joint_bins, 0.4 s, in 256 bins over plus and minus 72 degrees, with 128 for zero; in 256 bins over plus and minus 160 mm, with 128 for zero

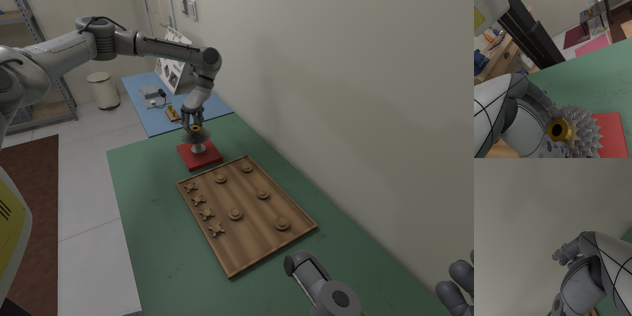R joints 17 97 -17 123 -26 12 -136, 535 -232 508, 14 99 -3, 94 -14 -31, 104, tips 9 -10 133, 25 112 135, 7 113 135, -11 113 131. L joints 45 83 -56 88 121 -97 -124, 462 540 138, 0 0 -100, 73 68 0, 35, tips 14 -23 134, 24 -75 136, 6 -73 135, -12 -47 60. Torso joints 767. Base. Camera 428 -277 654, 17 75 -64, 97 -25 -3

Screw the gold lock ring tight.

128 128 128 128 128 128 128 255 128 128 128 128 128 128 128 128 128 128 128 128 117 142 130 134 148 168 169 107 127 132 128 128 124 128 129 122 129 128 128 132 129 128 128 128
